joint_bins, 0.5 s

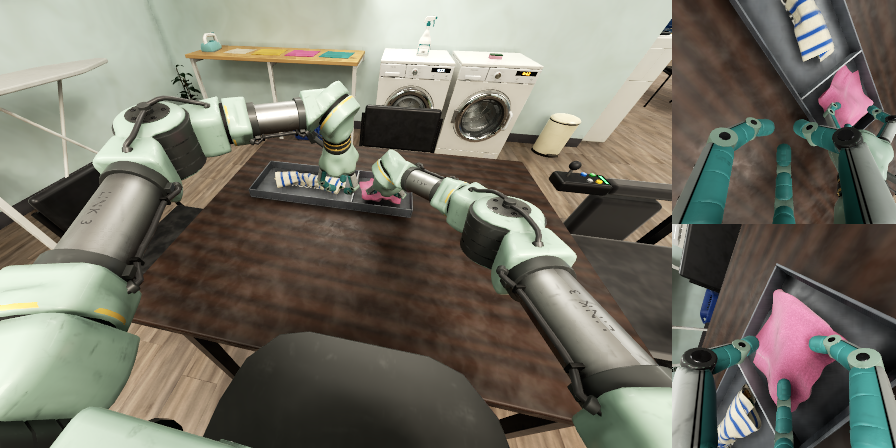R joints 83 -2 -97 40 -144 58 44, 799 -13 60, 72 0 -69, -69 0 -72, 64, tips 0 -40 146, 35 20 147, -35 20 147. L joints 99 23 -96 82 -127 94 27, 644 114 154, 35 0 -94, 93 -8 35, 27, tips 0 21 146, 19 -11 146, -18 -11 146. Torso joints 242. Base. Camera 108 18 536, 70 14 -70, 20 -98 0

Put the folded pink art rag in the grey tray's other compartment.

124 126 127 122 128 123 129 116 128 128 128 128 128 128 128 128 128 130 132 129 134 131 133 134 47 128 128 128 128 128 128 128 128 128 128 128 128 128
